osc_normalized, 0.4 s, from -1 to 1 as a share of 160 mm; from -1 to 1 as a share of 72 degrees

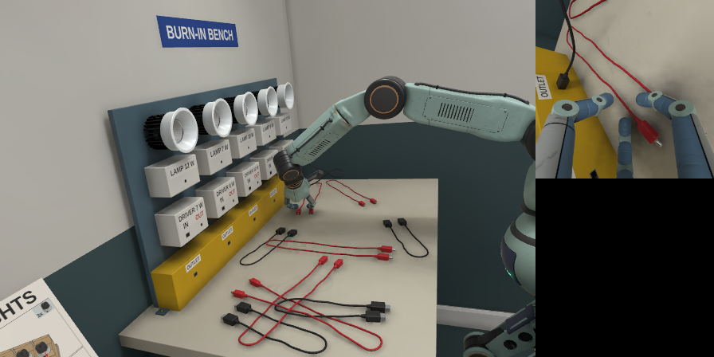R 649 -186 830, 11 -68 -72, -11 72 -69, 35, tips 0 -25 146, 22 13 146, -22 13 146. Base. Camera 194 1047 1298, 41 -87 -27, -91 -39 -13

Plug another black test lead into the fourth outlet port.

[-0.003, 0.000, -0.053, 0.000, 0.000, 0.000, 0.51, 0.000, 0.000, 0.000, -0.001, 0.004, 0.008, 0.000, 0.000, 0.000, 0.000, 0.000, 0.000]
